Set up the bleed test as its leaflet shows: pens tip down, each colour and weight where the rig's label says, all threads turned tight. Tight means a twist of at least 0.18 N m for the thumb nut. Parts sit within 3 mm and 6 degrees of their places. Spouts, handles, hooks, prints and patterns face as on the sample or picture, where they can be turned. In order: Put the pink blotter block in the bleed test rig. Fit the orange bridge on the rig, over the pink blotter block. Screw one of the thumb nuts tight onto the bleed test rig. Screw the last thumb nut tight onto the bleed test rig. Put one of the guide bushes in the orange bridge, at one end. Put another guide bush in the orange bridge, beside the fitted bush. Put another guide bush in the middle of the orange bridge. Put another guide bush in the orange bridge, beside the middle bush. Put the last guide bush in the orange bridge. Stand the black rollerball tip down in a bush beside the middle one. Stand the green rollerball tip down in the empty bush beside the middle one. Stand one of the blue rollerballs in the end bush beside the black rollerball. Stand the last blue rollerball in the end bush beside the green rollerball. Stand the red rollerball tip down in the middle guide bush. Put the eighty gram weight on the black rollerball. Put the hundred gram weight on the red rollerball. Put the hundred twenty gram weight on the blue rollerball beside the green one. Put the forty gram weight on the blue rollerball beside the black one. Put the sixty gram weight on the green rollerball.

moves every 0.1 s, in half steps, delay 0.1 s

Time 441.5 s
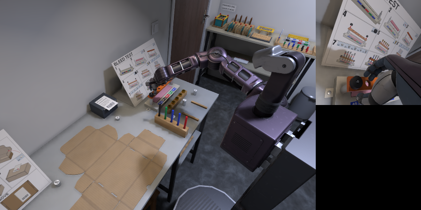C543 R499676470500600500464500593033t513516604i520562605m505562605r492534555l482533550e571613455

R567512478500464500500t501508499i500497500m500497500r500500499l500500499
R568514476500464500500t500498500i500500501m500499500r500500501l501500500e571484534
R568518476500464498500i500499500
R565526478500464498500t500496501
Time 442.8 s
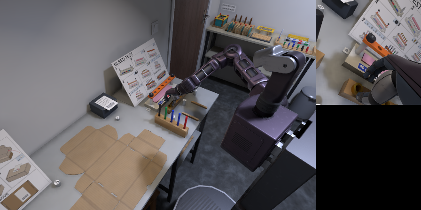C543 R523691463500600500428500569030t513518605i520561605m505561605r492534556l483533550e596615468

R498526498t500506499i500496500m500496500
R498536498t500506499
R498532498t500505500i500496500m500496500
R500522498t500503500i500496500m500496500
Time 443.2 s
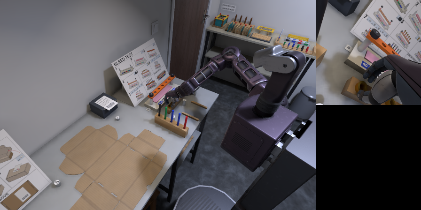C543 R523697463500600500428500569022t513522604i520557605m505557605r492534556l483533550e595618469

Rt500498500i500496500m500496500
Ri500496500m500496500
Rt500502500i500499500m501500500
Rt500508499i500498499m500499499r500500498l500500499
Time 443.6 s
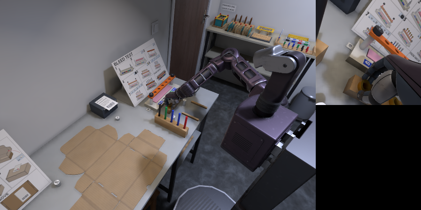C543 R523698463500600500428500569020t513521604i520554605m505554605r492534556l483533550e594620469

Rt501513497i499497498m500497498l500500498
Ri499495498m500495498r500500497
Ri499494498m500494498l501500498
Rr500500498l501500498
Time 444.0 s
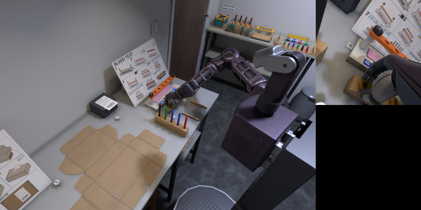C543 R523698463500600500428500569017t513524604i520554605m505554605r492534553l482533548e594620469

Ri499494499r500500498
Rr500500498l500500498
R501492496
R501482496r500500498l500500498
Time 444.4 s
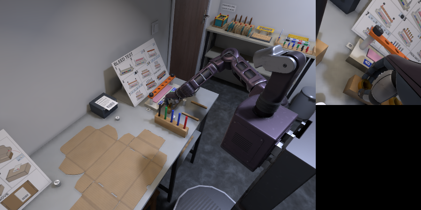C543 R523698463500600500428500569017t513524604i520554605m505554605r492533551l483533546e594620469

R500462498
R498440498
R496420501r500501498l500501499e516444493
R491410506500498500500e514438489
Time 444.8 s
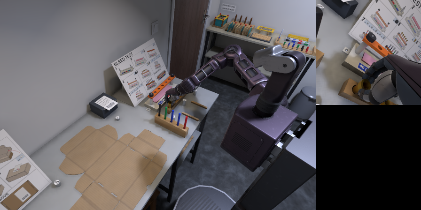C543 R523690463500600500428500569017t513524604i520553605m505554605r492533550l482533545e596616469

R477418516500494500500e507448487
R458442529500494500500e488470488
R439462541500494500500
R425472551500492500500r499501499l500501499
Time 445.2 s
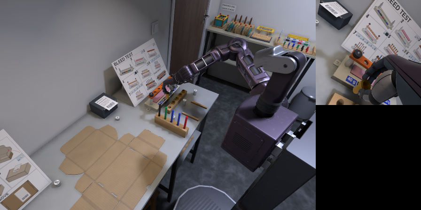C543 R517676468500600500426500567017t513524604i520553605m505554605r492534548l482534544e597606466

R423476552500492500500
R432482546502494500500
R451492531502496502500
R473508515
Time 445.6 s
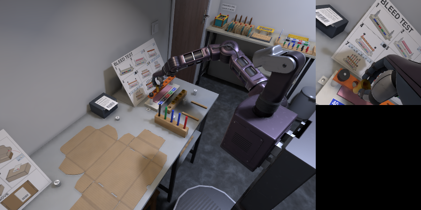C543 R502671478501600500422501563017t513524604i520553605m505554605r491535547l482535543e587608463

R489514504
hold
hold
hold
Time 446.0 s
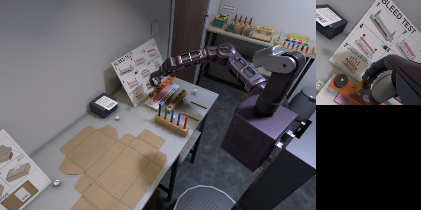C543 R500673479500600500422500563017t513524604i520553605m505554605r491535547l482535543e584611462

R502508498502500502500
R502518498
R500530498500498502500
R499536496
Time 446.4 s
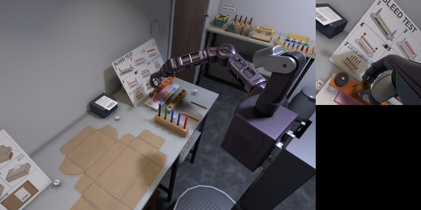C543 R500676480499600500422499562017t513524604i520553605m505554605r491535547l482535543e584612463

R499534496t499510497r500501499
R501528494t500508498i500496499m500496499
R499516496t500503500i500499500m500499500r500501500
Rt501499500i500501500m500501500r500499500
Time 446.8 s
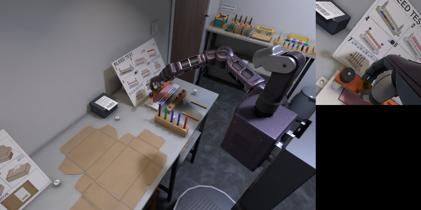C543 R500682479498600500421499562017t513524604i520553605m505554605r491536547l482535543e584616463

Rt501497500i500503500m500503500
Rt500495500i500505500m500505500
Rt500496500
Ri500504500m500503500r500500502l500500501
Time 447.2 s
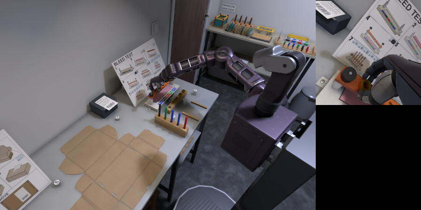C543 R500683479498600500421499562025t513520604i520557605m505558605r491535547l482535543e583617463

Rm500502500r500499503l500499503
Rt500499500i500502500r500499506l501498504
Rm500501500l501499504
Rl500500503
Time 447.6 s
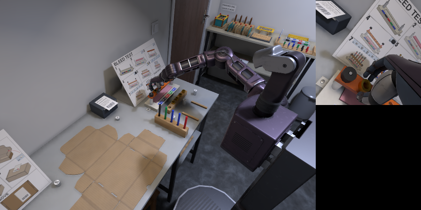C543 R500683479498600500421499562030t513518604i520560605m505560605r492534551l482533546e583617463

Rr500500502l500500502
Rr500500502l500499502
Rl500500501
R500492498l500500501
R500482498r500500501
R509468496
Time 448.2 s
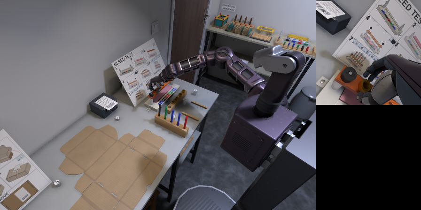C543 R500682479498600500421499562030t513518604i520561605m505561605r492534555l482533549e583616463

R522454490
R546464484
R571496481e558474517
R588526476500500498500
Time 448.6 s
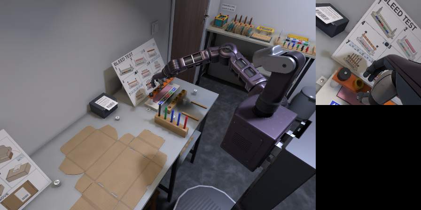C543 R504675478498600500421499562030t513518604i520561605m505561605r492534555l482533550e589611465

R595540473
R588546476
R573552479499500496500
R548550485
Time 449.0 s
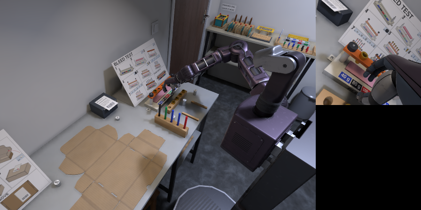C543 R522682474498600500421499562030t513518604i520561605m505561605r492534555l482533550e603611469

R522540490500500498500
R505526495
R500512498
hold
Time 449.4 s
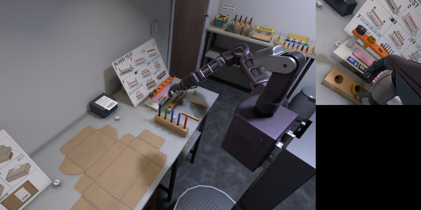C543 R529691472500600500421500562030t513518604i520561605m505561605r492534555l482533550e607616471

hold
hold
R498512498
R498526498t500504500i500495500m500495500
R499534496
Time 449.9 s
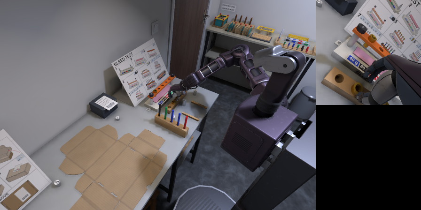C543 R529692472500600500422500562030t513518604i520561605m505561605r492534555l482533550e606617471

R498530498t500504500i500495500m500495500
R498520498t500504500i500495500m500495500
Ri500495500m500495500
Rt500499500i500495500m500495500
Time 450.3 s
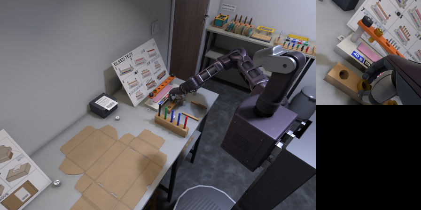C543 R529698472500600500421500562020t513522604i520555605m505555605r492534555l482533550e605621471

Rt500502499i499499499m500499499
Rt500508498i499498499m500498499r500500499l501500499
Rt501513497i499496498m500497498r500500497l501500498
Rm500496498
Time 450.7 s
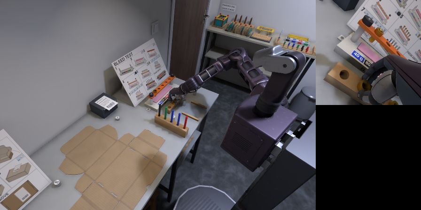C543 R529698472500600500421500562018t513522604i520553605m505553605r492534555l482533550e605621471

Rt501512497i499494498m500494498l501500498
Rr500500498l500500498
Rt501511497r500500498
Rr500500498l500500498
R501492496
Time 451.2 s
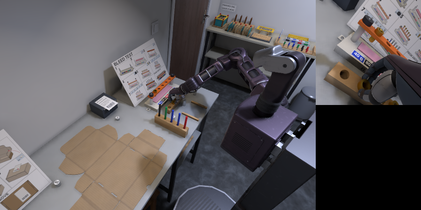C543 R529698472500600500421500562017t513524604i520553605m505553605r492533551l482533546e605621471

R501482496r500500498l500501498
R498462498
R498438498e509454494
R496420499r500501498l500501499e510442490
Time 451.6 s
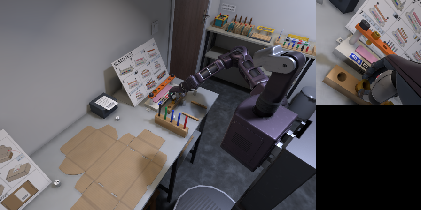C543 R529693472500600500421500562017t513524604i520553605m505553605r492533549l482534544e606619471

R491410504500498500500
R477420516500496500500
R458442529500494500500
R438462539500494500500
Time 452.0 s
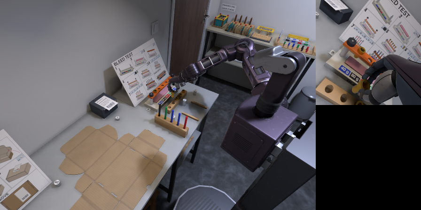C543 R526677475500600500420500561017t513524604i520553605m505553605r492534548l482535543e607608469

R423472548500494500500r500501499l500500499
R421478550500492500500
R431482544502492500500
R451492531
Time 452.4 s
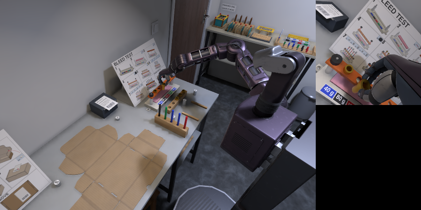C543 R511672485500600499417501556017t513524604i520553605m505553605r492535547l482535543e597608467

R475508515
R491512506
R498508500
hold
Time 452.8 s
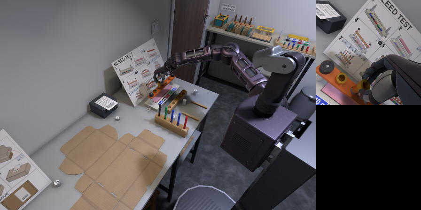C543 R506673488500600500417500555017t513524604i520553605m505553605r492535547l482535542e590612465

hold
R501508496502500500500
R500516498504500501500
R498528498
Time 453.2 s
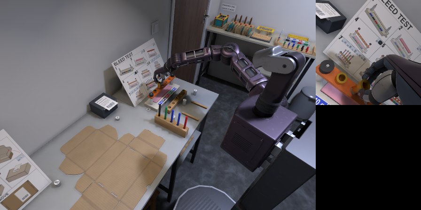C543 R506674488500600501417499555017t513524604i520553605m505553605r492535547l482535542e590612465

R499536496
R499536496
R499530496t500508498i499496499m500495498r500501500
R501516496t500503500i500499500m500498500
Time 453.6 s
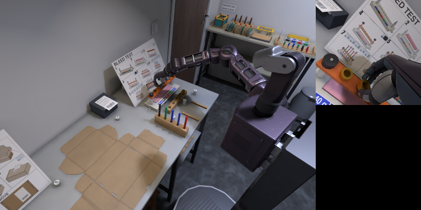C543 R506681488500600502417499556017t513524604i520553605m505553605r492535547l482535542e589615466

R501504496t500499500i500501500m500501500r500499500
Rt500497500i500503500m500503500r500499500
Rt500495500i500505500m500505500
Rt500494500i500507500m500508500r500500503l501498502
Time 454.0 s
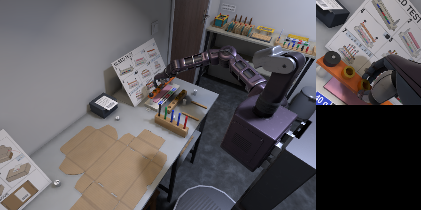C543 R506683488500600502417499555021t513521604i520555605m505555605r492535547l482535542e589617466

Rt500497500i500505500m500506500r500499503l501499504
Rm500503500r500499506l500499503
Rl500500505
hold
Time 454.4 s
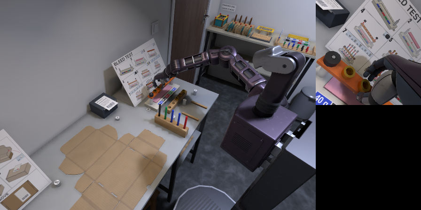C543 R506683488500600502417499555031t513517604i520561605m506562606r492534551l482533546e589617466

Rr500500502
Rr500500502
Rl500500501
hold
R499492496e496490497
R499482496
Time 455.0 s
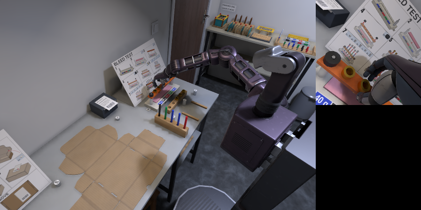C543 R506683488500600502417499555031t513517604i520561605m506562606r492534555l482533550e589617466

R507468495
R524458492
R547466489
R572498483498500500500
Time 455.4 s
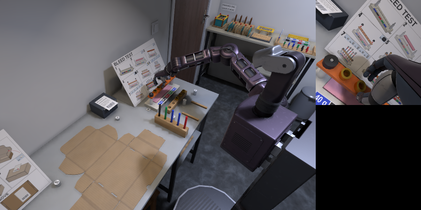C543 R507677487500600502417499555031t513517604i520561605m506562606r492534555l482533550e591612466

R590526479
R596540476e591520524
R588546476e584534520
R573552481498500500500
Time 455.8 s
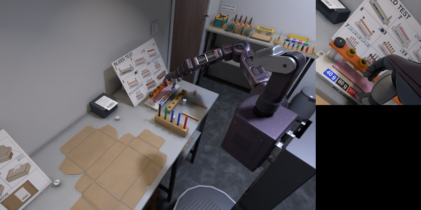C543 R524680484499600501417499555031t513517604i520561605m506562606r492534555l482533550e607611470

R549550487
R524540492
R507526495
hold
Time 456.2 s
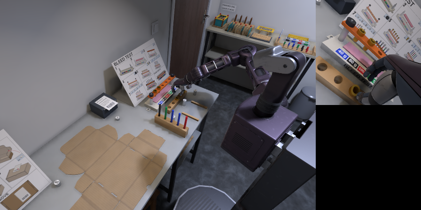C543 R535690482499600500417499555031t513517604i520561605m506562606r492534555l482533550e616618472

hold
hold
R499512496
R499528496t500505500i500495500m500494500
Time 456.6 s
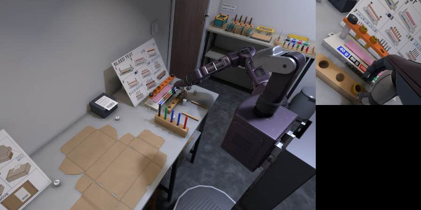C543 R535691482499600500417499555031t513517604i520561605m506562606r492534555l482533550e616619472

R498536498
R498532498i500495500m500494499
R498518498t500504500i500495500m500494499
Rt500503500i500495500m500494500
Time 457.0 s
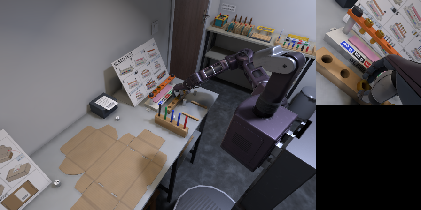C543 R535698481500600500417500555021t513522604i520556605m505556605r492534555l482533550e615623473

Rt500499500i500495500m500501500
Rt500501500i499499500m500499500
Rt500506498i499498499m500497498
R501500496t501510498i499497499m500495498r500500498l500500498
Rl501500498
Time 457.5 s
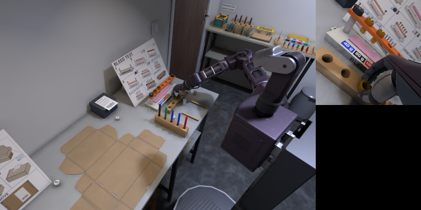C543 R535698482499600500417499555019t513522605i520553606m506554605r492534555l482533550e615623473

Ri499496499m499495499r500500497
Rl501500498
Rt500508498r500500498
Rm500495498r500500498l500500498
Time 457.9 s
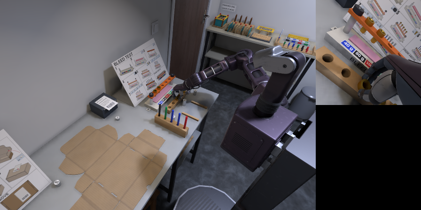C543 R535698481499600500417499555017t513524604i520554606m505553605r492534552l483533548e615624473

R498494498
R498484498r499500498l500500498
R500462498
R500438498
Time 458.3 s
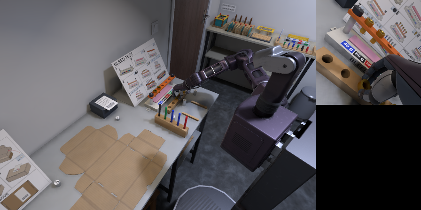C543 R535697481500600500417500555017t513523604i520553605m505553605r492533550l482533546e615623473

R496420499r500501499l500501499
R489410504e500444490
R473420513t500510498i500495499m500495498r500501499l500501499
R454442526t500511497i500494498m500494497r500501499l500501499
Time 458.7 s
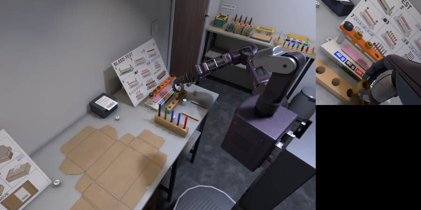C543 R534683482499600500417499556017t513523604i520553605m505553605r492534549l482534544e617614471

R436462539r500501499
R423472548r500501499
R423478548t501512497m500494498l500500499
R431482542r500501499
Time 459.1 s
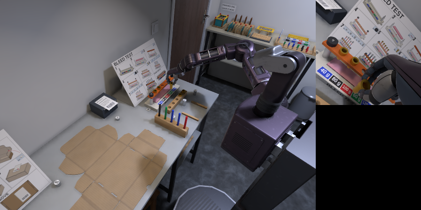C543 R523674490500600500417500555016t512523604i520552605m505553605r492535548l482535543e607610470

R450492529
R473508515
R491512504
R498508500
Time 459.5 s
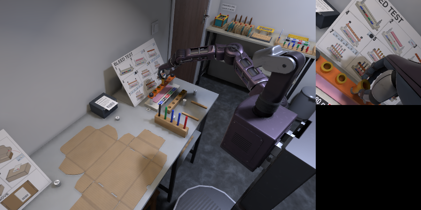C543 R512672496500600500417500555016t512524604i521552605m505553605r492536547l481535543e596614468

hold
hold
hold
R500506498
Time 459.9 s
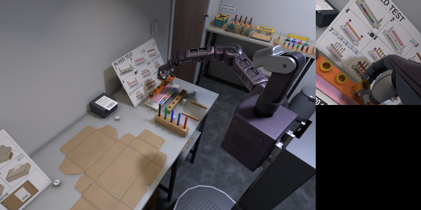C543 R512674497500600500417499555016t512524604i521552605m505553605r492536547l481535543e595615468

R500514500
R500528498
R499536496
R499534496t501508498i499497499m500495498
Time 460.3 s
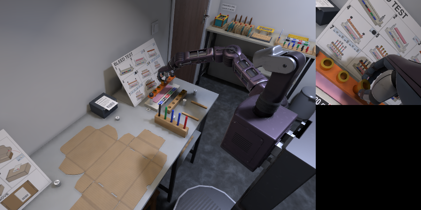C543 R512678497500600500417500555016t512524604i521552605m505553605r492536547l481535542e595616468

R499526496t501506499m500497499
R501514496t500502500i500499500m500499500
Rt500499500i500501500m500501500
Rt500497500i500503500m500503500
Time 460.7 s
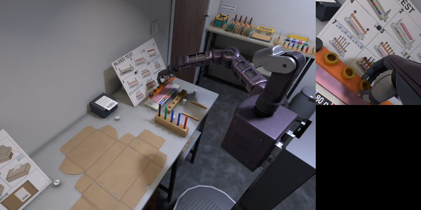C543 R511682497500600500417499555018t512522605i521553605m505554606r492536547l481535542e594619468

Rt500495500i500505500m500505500
Rt500494500i500507500m500508500r500500503l500499503
Rt500497500m500506500r500499503
Rm500503500r500498506l501498505
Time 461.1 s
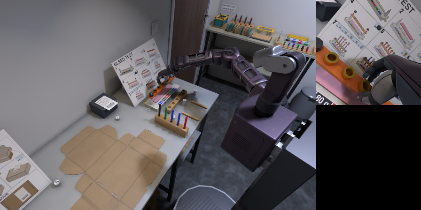C543 R511682497499600500417499555029t512517605i521559605m505560606r492536548l481534544e594619468

Rr500499503l500499502
Ri499500500r500500503
Rr500500502l500500501
hold
Rr500500502
Rl501500501
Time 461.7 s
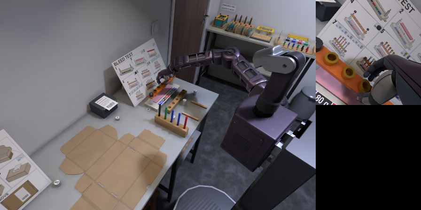C543 R512682497499600500417499555031t512517605i520561605m505562606r492534554l482533548e594619468

Rr500500501l501500501
Rl500500501
R498494498l500500502
R500482498
R509466496
R524454492e526466503
